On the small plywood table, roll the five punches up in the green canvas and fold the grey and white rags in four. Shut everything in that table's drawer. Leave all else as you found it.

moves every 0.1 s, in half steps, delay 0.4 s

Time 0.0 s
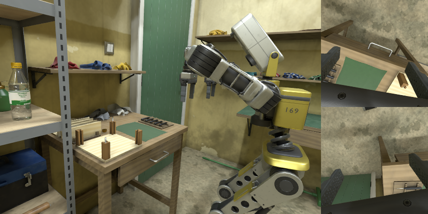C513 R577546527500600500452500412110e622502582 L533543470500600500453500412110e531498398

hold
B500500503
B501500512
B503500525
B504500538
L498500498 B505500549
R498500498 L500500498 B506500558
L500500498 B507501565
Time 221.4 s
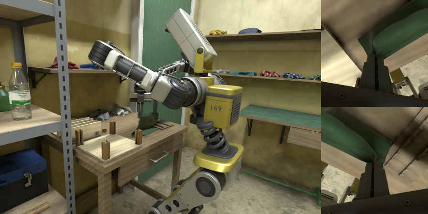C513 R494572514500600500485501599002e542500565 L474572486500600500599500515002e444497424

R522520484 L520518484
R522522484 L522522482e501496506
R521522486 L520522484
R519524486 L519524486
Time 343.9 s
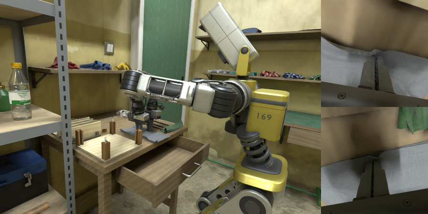C513 R486599505492599491583501444001e557530532 L474599487507599510417500556002e474521414

L500508498
hold
hold
L500510500
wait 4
R500502500 L500504498
R500498500 L500500498
R500492500 L498494500498500500500
R502486500 L498486500
R502482500 L500482500
R500482500 L500482500
R500486500 L500484500
R500490500 L500490500
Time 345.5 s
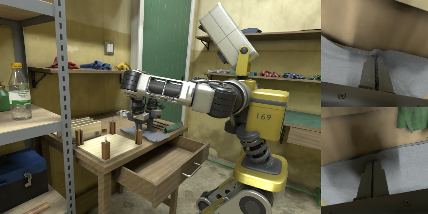C513 R486597505493599491583501444001e558529532 L474597487507599509417501556002e474520414

L500496500
hold
L500500500500502500500
hold
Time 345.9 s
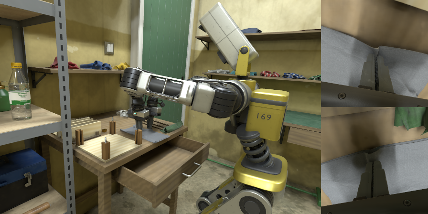C513 R486594505493599491583501444001e558528533 L474594487507599509417501556002e474518413

hold
R500500500498500500540
R500500500498500500540
R500500502500500500540
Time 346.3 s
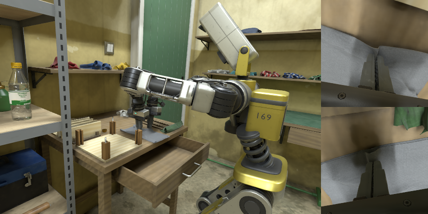C513 R486594505493599491583501444001e558527533 L474594487507599509417501556002e474518413

R500500500500500500515
hold
hold
hold
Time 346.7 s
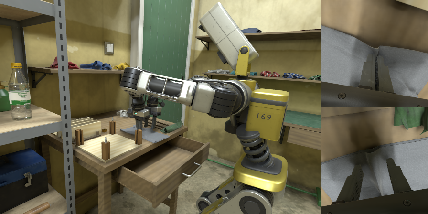C513 R486594505493599490583500444041e558528533 L474594487507599509417501556002e474518413

hold
R500510500502500498500
R498520500504500496500
R498524500
R498522500504500498500
R500514500
hold
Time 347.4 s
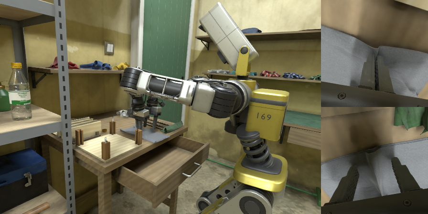C513 R486595505494599491583500444055e557528532 L474594487507599509417501556002e474518413

hold
hold
R500502500
R500504500
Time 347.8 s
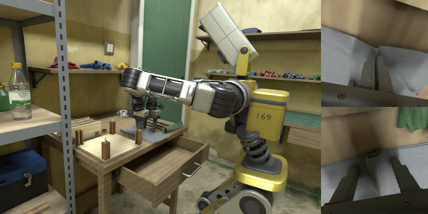C513 R486599505495600493583500444055e556530531 L474594487507599509417501556002e474518413

R500506500
hold
hold
R500506500
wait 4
R500506500500500500490
R500506500500500500490
R500506500500500500490
R500506500500500500490
R500506500500500500490
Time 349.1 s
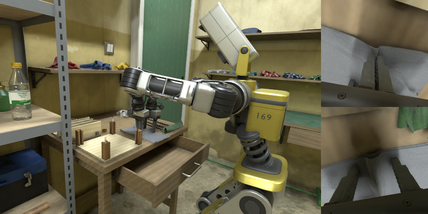C513 R486599505495600493583500444051e556530531 L474594487507599509417501556002e474518413

R500508500500500500490
R500506500500500500490
R500506500500500500490
R500506500500500500491
